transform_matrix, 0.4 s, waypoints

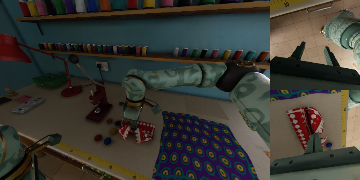R 473 -72 246, -3 2 -100, -87 50 3, 2. L 344 238 200, -7 0 -100, -82 -57 6, 59. Base. Head -12 32. Camera 219 -19 592, 83 -18 -53, -21 -98 0
right matrix: -0.496 -0.868 -0.025 0.473 -0.868 0.496 0.021 -0.072 -0.005 0.032 -0.999 0.246; gripper: 0.002
left matrix: 0.570 -0.819 -0.068 0.344 -0.820 -0.572 0.000 0.238 -0.039 0.055 -0.998 0.200; gripper: 0.059
base: 0.000 0.000 0.000
head: -0.211 0.558

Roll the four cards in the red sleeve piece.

right matrix: -0.497 -0.849 -0.180 0.495 -0.868 0.484 0.109 -0.085 -0.006 0.210 -0.978 0.253; gripper: 0.000
left matrix: 0.570 -0.819 -0.068 0.344 -0.820 -0.572 0.000 0.238 -0.039 0.056 -0.998 0.200
